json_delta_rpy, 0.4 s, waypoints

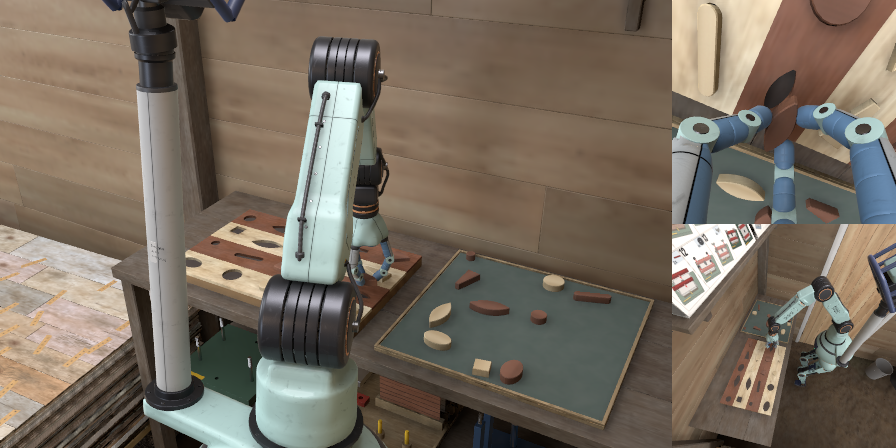R 442 176 74, 1 -1 -100, 100 -3 1, 24, tips 0 -20 147, 17 9 147, -18 11 146. Base. Camera -691 -475 904, 74 47 -48, 52 -85 -3

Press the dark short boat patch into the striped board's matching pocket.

{"arm": {"position": {"x": -7.6, "y": 9.0, "z": -0.2}, "rotation": {"roll": 0.3, "pitch": 0.4, "yaw": -4.0}, "grip": 0.07, "thumb": {"thumb_x": 0.0, "thumb_y": 4.3, "thumb_z": -1.7}, "index": {"index_x": -1.6, "index_y": -3.2, "index_z": -1.1}, "middle": {"middle_x": 1.9, "middle_y": -2.9, "middle_z": -1.0}}}
